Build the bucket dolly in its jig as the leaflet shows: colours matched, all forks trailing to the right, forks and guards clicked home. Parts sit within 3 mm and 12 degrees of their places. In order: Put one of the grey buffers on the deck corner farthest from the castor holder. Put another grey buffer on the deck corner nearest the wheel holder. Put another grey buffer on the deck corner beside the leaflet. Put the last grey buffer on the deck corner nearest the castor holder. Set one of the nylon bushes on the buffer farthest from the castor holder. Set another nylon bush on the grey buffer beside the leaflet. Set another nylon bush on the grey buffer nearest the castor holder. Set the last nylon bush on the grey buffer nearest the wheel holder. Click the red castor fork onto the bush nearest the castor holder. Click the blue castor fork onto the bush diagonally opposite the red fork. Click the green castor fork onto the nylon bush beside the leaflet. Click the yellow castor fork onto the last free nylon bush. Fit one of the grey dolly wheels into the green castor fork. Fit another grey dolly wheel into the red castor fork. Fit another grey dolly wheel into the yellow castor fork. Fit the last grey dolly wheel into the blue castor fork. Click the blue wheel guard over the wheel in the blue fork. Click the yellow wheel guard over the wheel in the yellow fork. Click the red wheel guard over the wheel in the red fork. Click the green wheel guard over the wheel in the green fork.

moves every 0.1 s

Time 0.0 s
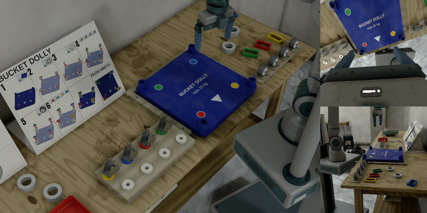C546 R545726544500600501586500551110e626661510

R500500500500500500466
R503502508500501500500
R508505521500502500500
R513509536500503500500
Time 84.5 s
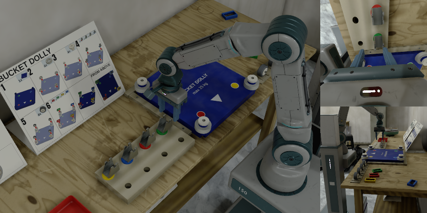C546 R506768499500600501426500568052e577664469

R454505467
R458507470
R465509475e474510501
R478510484
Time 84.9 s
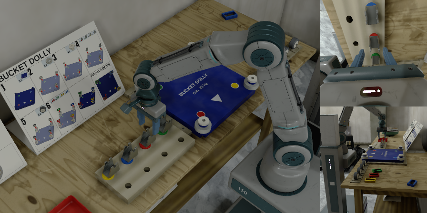C546 R490771487500600500426500568052e565668468

R490510493
R498506498
hold
hold
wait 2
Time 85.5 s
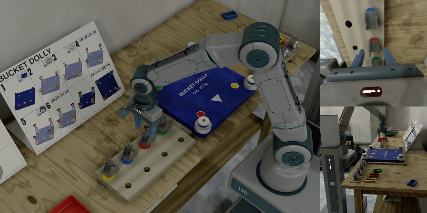C546 R488773486500600500426500568052e562670469

R500517500
R500533500
R500537500500500499500
R500526501
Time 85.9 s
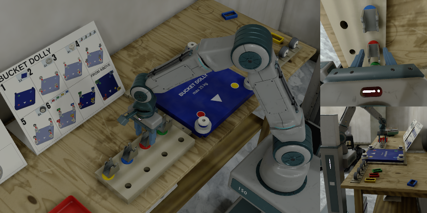C546 R488783486500600500426500568052e557672469

R500514500
hold
hold
R500499500500500500466
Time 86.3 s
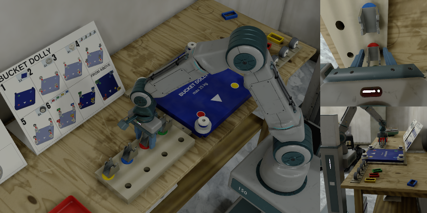C546 R488787486500600500426500568052e555673470

hold
hold
hold
hold
hold
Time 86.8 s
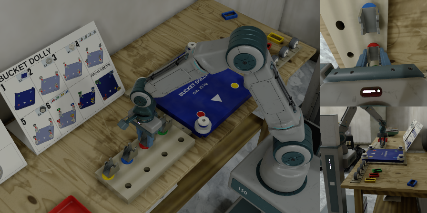C546 R488786486501600500426500568033e555673470

hold
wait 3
R500484500
R502468501
R510453504
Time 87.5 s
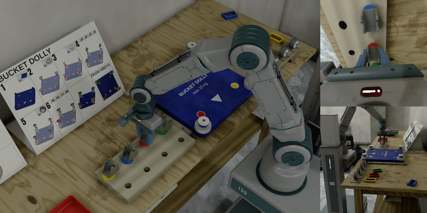C546 R488781487500600500426500568033e558672469

R521451507
R535457512499500500500
R547468516
R554479519
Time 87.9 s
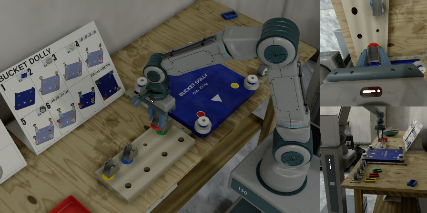C546 R501764491500600500426500568033e576665467

R557486519
R558493519
R557499520
R553506518
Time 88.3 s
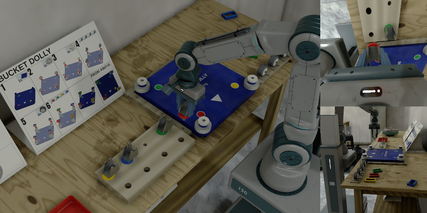C546 R524760499500600500426500568033e594661465

R545511515
R529512510
R513511505
R502507502
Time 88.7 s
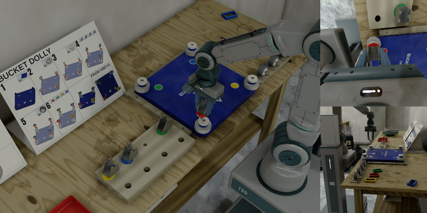C546 R537765503500600500426500568033e601661463

R500503500
hold
hold
R500501501
R502502502
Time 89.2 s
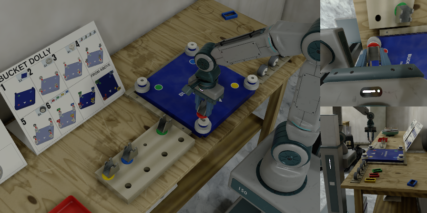C546 R537766503500600500426500567033e600661463

R503503503
R504503504
R503504504
R503504504
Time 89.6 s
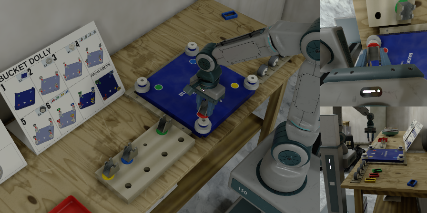C546 R538767505500600500426500568033e600661464

R502504502
R501505501
R500506500
R500506500
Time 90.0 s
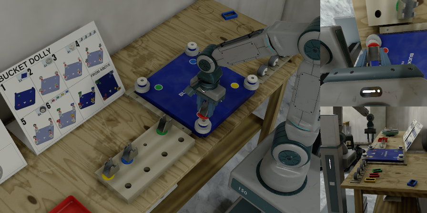C546 R539769505500600500426500568033e598661464

R500506500
R500506500
R500506500
R500505500
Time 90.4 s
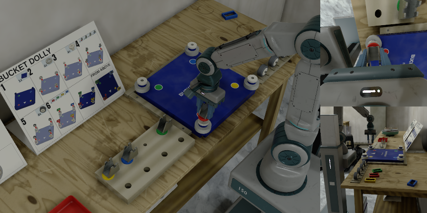C546 R539772505501600500426501568033e597661465

R500505500
R500506500
R500506499
R500506499
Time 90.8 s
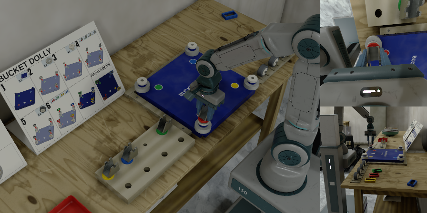C546 R539774505500600500426501568033e595661466

R500504500
hold
hold
R500502500
R500506500
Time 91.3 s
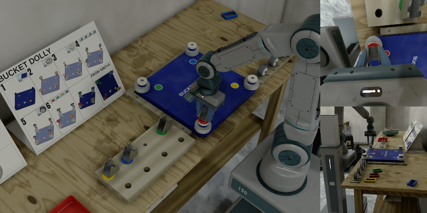C546 R539775505500600500426501568033e594661466

R500511500
R500513500
R500515500
hold
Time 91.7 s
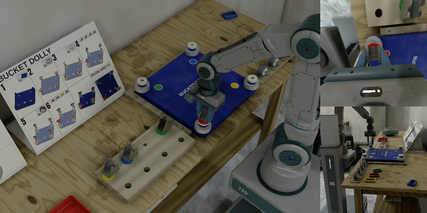C546 R539775505500600501426500568033e594661466

R500513500
R500507500
R500501500
R500499500
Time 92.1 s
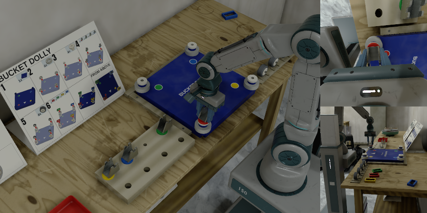C546 R539775505500600501426500568033e595661466

R500498500
R500497500
hold
hold
R500500500500500500500
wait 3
R500500500500500500515
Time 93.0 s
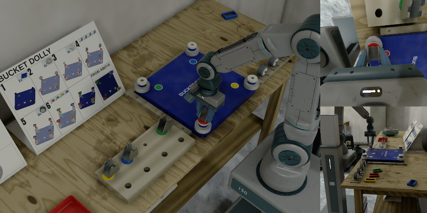C546 R539775505500600501426500568033e595661466

hold
hold
hold
R500495500
R500481500499500500500
